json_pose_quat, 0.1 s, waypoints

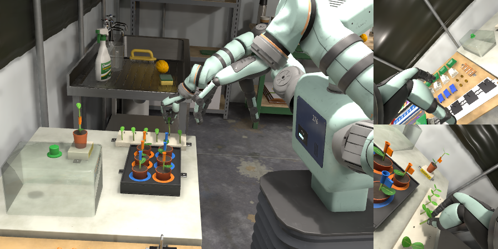R 428 -437 107, 0 0 -100, 97 -25 0, 0, tips 12 32 104, 14 46 106, 6 37 59. L 410 302 434, 0 0 -100, -100 0 0, 81, tips 13 10 103, 18 -89 104, 3 -90 105. Base. Camera 584 955 704, -14 -91 -40, -99 13 7
{"right": {"position": [0.428, -0.437, 0.107], "rotation": [0.000, 0.792, 0.610, 0.002], "gripper": 0.000, "thumb": [0.012, 0.032, 0.104], "index": [0.014, 0.046, 0.106], "middle": [0.006, 0.037, 0.059]}, "left": {"position": [0.410, 0.302, 0.434], "rotation": [0.002, 0.707, -0.707, -0.001], "gripper": 0.081, "thumb": [0.013, 0.010, 0.103], "index": [0.018, -0.089, 0.104], "middle": [0.003, -0.090, 0.105]}, "base": [0.000, 0.000, 0.000]}

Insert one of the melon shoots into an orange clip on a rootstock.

{"right": {"position": [0.437, -0.371, 0.177], "rotation": [-0.001, 0.792, 0.611, 0.001], "thumb": [0.013, 0.035, 0.104], "index": [0.014, 0.042, 0.105]}, "left": {"position": [0.409, 0.303, 0.434], "rotation": [0.001, 0.708, -0.707, 0.000]}, "base": [0.000, 0.001, 0.000]}
